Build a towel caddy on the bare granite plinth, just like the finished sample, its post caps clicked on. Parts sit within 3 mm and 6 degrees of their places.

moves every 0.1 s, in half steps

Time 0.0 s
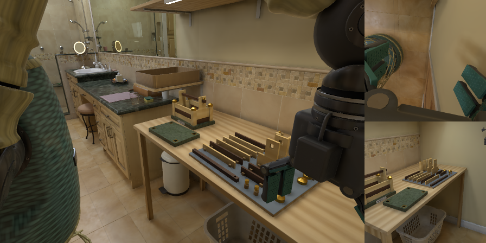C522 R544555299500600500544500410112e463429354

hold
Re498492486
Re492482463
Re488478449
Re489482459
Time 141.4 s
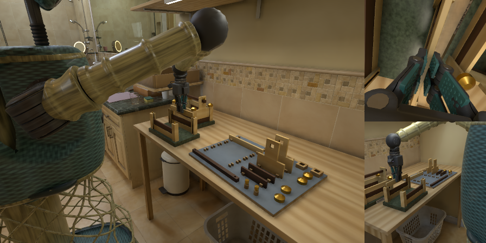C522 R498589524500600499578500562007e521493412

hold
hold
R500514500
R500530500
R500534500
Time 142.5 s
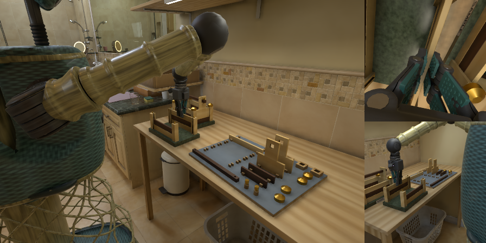C522 R497596525500600499578500562007e522496414

hold
hold
hold
R500490500
R500474500e498492494
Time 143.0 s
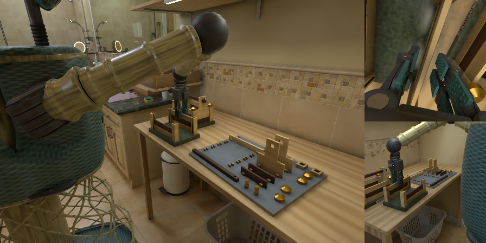C522 R498595525500600499578500562030e521495414

R500454500e496484489
R500440500e491474486
R503424497e488464483
R508408493e488460475
R524410482e491464461
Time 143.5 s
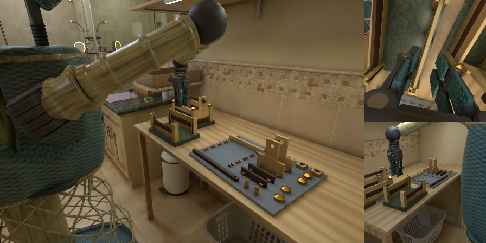C522 R499577524500600499578500562030e519488409

R546430466500502500500e498478448
R568458451e507494437
R584484441500502500500e513508431
R591504437500504500500e515516430
R590518435e514522432
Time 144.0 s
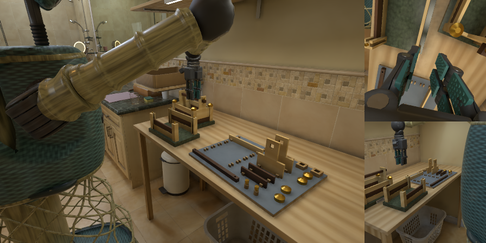C522 R517567511500600500580500560030e521487392

R587526436498504501500e514526439
R587532438e513530443
R585540439499504498500e512530446
R583544439e511532448
R583546439500502500500e510534453
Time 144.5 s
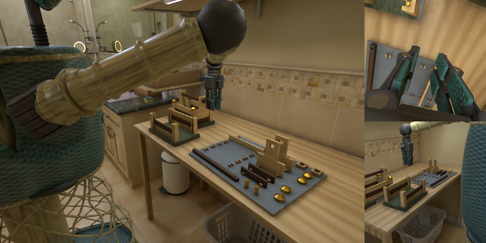C522 R538575495500600499581500558030e524495376

R582548442500504500500e509536457
R583552444e509534461
R580554442499502498500e509538463
R575556446499502498500e508540468
R570560450500504500500e508540472
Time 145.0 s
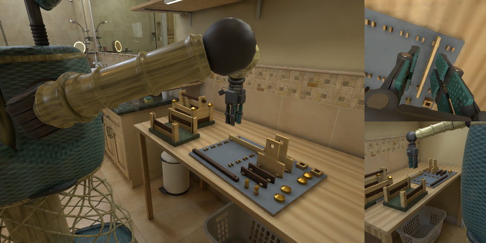C522 R562591477499600499583501556030e527505366

R562556457e506534479
R548550466e506530486
R529540478e504522492
R514534491e503516497
R504522499e502510499
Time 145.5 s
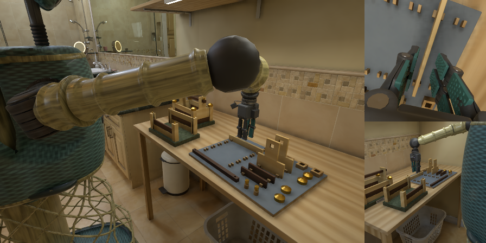C522 R573603469499600499584501555030e528513362

R500508500499500498500e502506499
hold
hold
hold
R499510503
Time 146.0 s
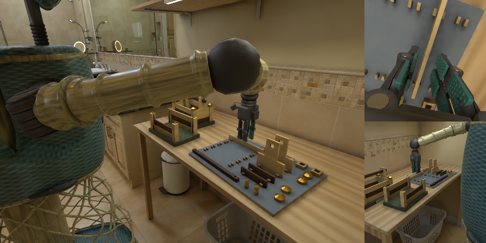C522 R574605469500600499584501555030e529514362

R499520503
R498530501
R500532500
R500528500
R498518501
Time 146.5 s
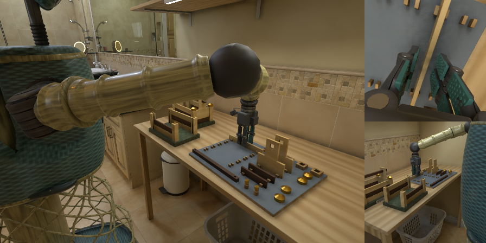C522 R574612469500600499584501555030e529517364

R498508501
hold
R501500502
hold
hold
hold
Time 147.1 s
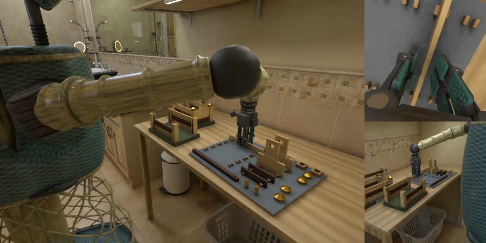C522 R574614469500600499584501555030e530517364

R500498500500500500470
hold
R498500501
R498500501
hold
hold
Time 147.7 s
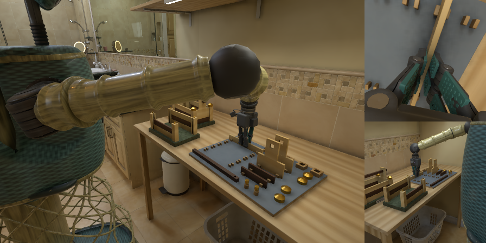C522 R573614469500600499584501555007e530517364

R500492500
R500476500e498496494
R496454501
R490436503
R475420508e489460491
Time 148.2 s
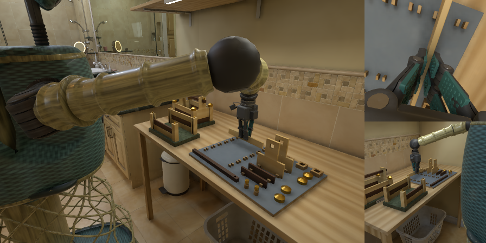C522 R573605469500600499584500555007e528513362

R455414517e487456492
R438420522500498500500e486454496
R423432527e486454502
R409442531499498503500e487460506
R404452533499496503500e489464512
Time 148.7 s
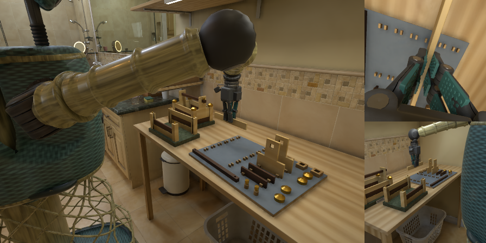C522 R552584477500600499583500556007e525501362

R402462534e490466516
R400470535500498500500e492468521
R397474538500498500500e493470525
R397478538501496502500e493472532
R397484538e493474536
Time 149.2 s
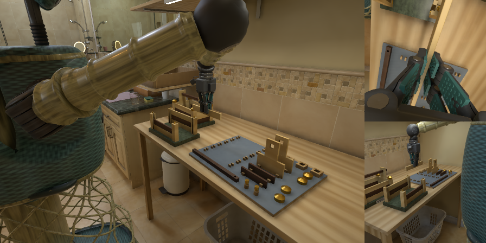C522 R525576486501600499581500559007e522492368

R396488536501498502500e494476540
R394492536501496502500e494478546
R397496538e494478552
R395500538500496500500e492480559
R394504536e491480564
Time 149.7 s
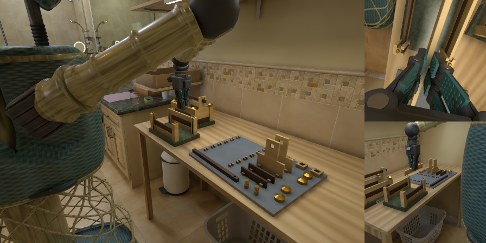C522 R497575496501600499579499561007e520485381

R396510536499498503500e492484566
R402516534501498502500e491488568
R416524532501498502500e493496563
R434530523e495502556
R457532516e500508540
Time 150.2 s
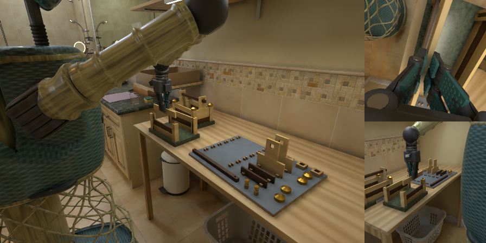C522 R476580504501600499578500562007e518482399

R481532506e503512522
R494524500e505510509
Re503506501
R500500500
hold
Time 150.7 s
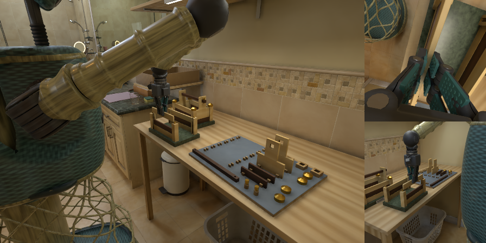C522 R473585505500600499578500562007e519484402

hold
R501502502
R501506502
R500510500
R500512500
R500512500
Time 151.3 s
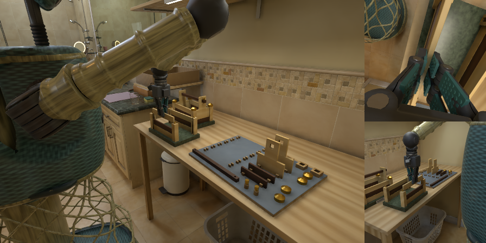C522 R473587505500600499578500562007e519485402

R500512500
R500508500
hold
hold
R500514500
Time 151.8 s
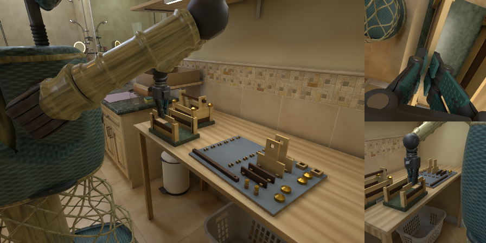C522 R473589505500600499578500562007e519485403

R500530500e508518510
R500534500e509520510
R500528500e507516508
R498514501
R498504501
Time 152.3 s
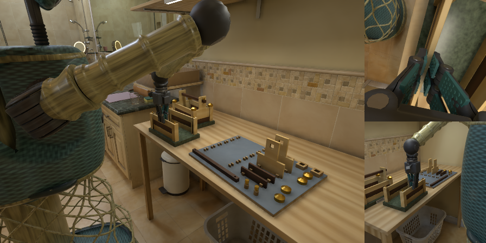C522 R473595505500600499578500562007e521489405

hold
hold
R500500500500500500523
hold
hold
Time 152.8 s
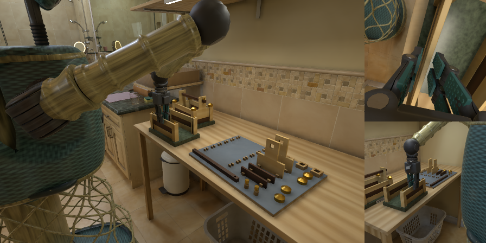C522 R473595505500600499578500562030e521489405

hold
hold
hold
R500492500
R500476500
R503460497
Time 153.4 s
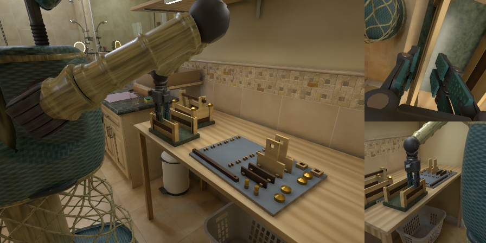C522 R473593505500600499578500562030e520488404

R510450491e494480468
R525450473e499486446
R547458449e503490419
R564470431500502500500e505496399
R570484423e505508393
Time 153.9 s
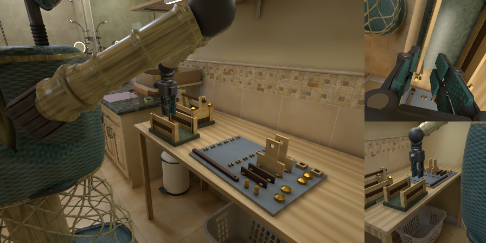C522 R485581493500600500579500562030e520484387

R573494420500502500500e503514392
R575498419e499518393
R575502419498504501500e496520398
R573508422e492522404
R573510422e489524407
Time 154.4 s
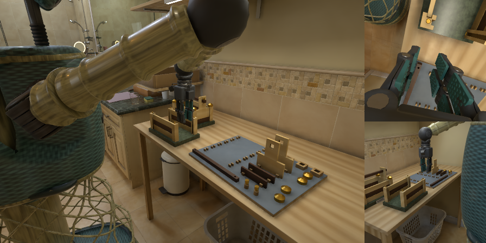C522 R505582471499600500580501560030e519489358

R573512422499502498500e486524410
R575512421e484528413
R573514422499502498500e482530420
R573516422497504499500e481530422
R573518422e479528429
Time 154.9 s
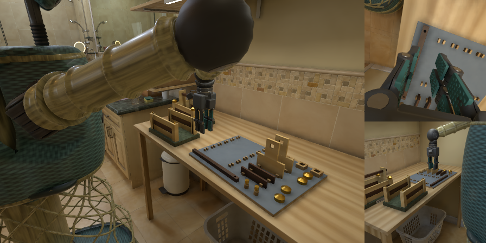C522 R525586448500600500582501558030e514498334

R572520424e478528433
R572522424500502500500e477532436
R573522422e476530440
R573524422499502498500e478530446
R572526424499502498500e480532452
